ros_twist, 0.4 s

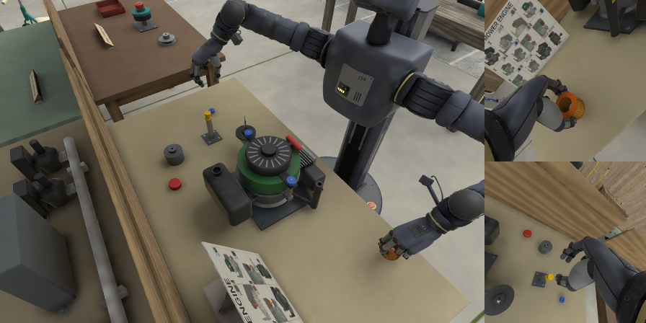R 520 -300 1072, 0 0 -100, 94 -35 0, 34, tips 15 22 124, 24 71 126, 6 71 125, -10 40 66, -21 39 60. L 403 422 833, 1 0 -100, -92 38 -1, 47, tips 15 -14 124, 24 -77 126, 6 -76 125, -10 -40 60, -21 -40 55. Base. Camera 932 450 1639, -37 -53 -76, -78 62 -4

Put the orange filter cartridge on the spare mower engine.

right_twist: {linear: {x: 0.000, y: 0.000, z: 0.000}, angular: {x: 0.00, y: 0.00, z: 0.00}}
right_gripper: {position: 0.034}
right_thumb: {thumb_x: 0.000, thumb_y: 0.000, thumb_z: 0.000}
right_index: {index_x: 0.000, index_y: 0.000, index_z: 0.000}
right_middle: {middle_x: 0.000, middle_y: 0.000, middle_z: 0.000}
right_ring: {ring_x: 0.000, ring_y: 0.000, ring_z: 0.000}
right_little: {little_x: 0.000, little_y: 0.000, little_z: 0.000}
left_twist: {linear: {x: 0.000, y: 0.000, z: 0.058}, angular: {x: -0.01, y: 0.02, z: 0.00}}
left_gripper: {position: 0.032}
left_thumb: {thumb_x: 0.000, thumb_y: 0.000, thumb_z: 0.000}
left_index: {index_x: 0.000, index_y: 0.000, index_z: 0.000}
left_middle: {middle_x: 0.000, middle_y: 0.000, middle_z: 0.000}
left_ring: {ring_x: 0.000, ring_y: -0.002, ring_z: -0.004}
left_little: {little_x: -0.001, little_y: -0.003, little_z: -0.005}
cmd_vel: {linear: {x: 0.000, y: 0.000}, angular: {z: 0.000}}
